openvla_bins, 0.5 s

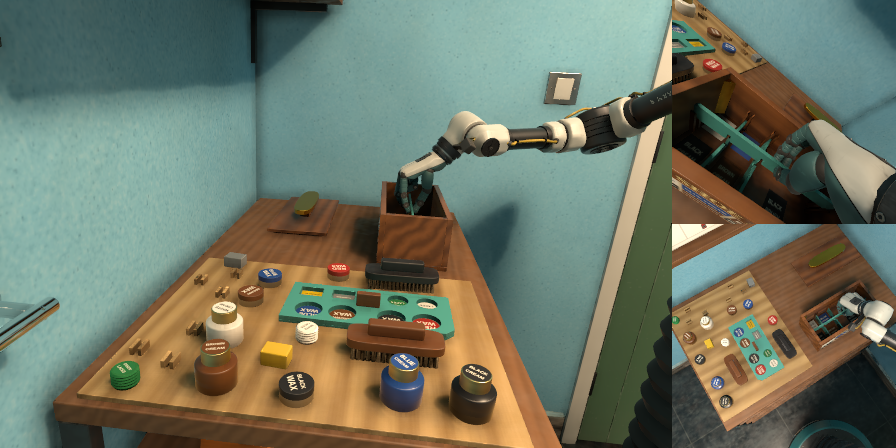R 181 -41 1101, -10 95 30, -99 -11 0, 1, tips 15 37 124, 24 54 125, 7 52 125, -10 43 56, -22 42 51. Base. Camera 395, 5 -95 -32

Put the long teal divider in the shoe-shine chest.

128 128 129 128 128 128 0 128 128 128 128 128 128 128 128 128 128 128 128 128 128 128 128 128 128
